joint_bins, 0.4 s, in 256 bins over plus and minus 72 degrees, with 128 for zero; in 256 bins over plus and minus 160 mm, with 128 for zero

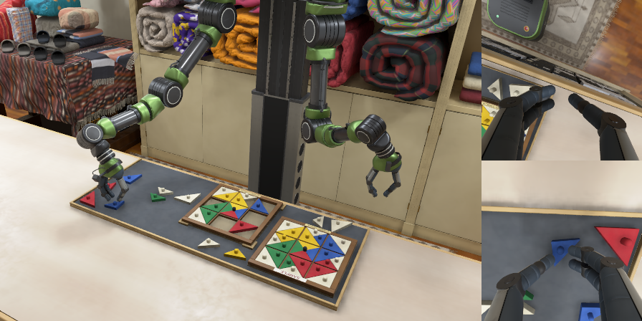R joints 13 43 41 37 -98 69, 678 -296 953, 1 0 -100, 13 -99 1, 20, tips 0 -19 145, 12 18 147, -12 17 146. L joints 48 0 120 -33 -95 -132, 299 551 1038, 0 0 -100, -28 96 0, 20, tips 0 19 146, 12 -18 146, -12 -18 146. Torso joints 753. Base. Camera 1616 678 1809, -79 -40 -48, -46 89 3

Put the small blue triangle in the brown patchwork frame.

128 128 127 128 129 128 36 128 130 128 128 126 128 128 126 128 128 128 128 128 128 128 41 128 128 128 128 128 128 128 128 128 128 128 128 128
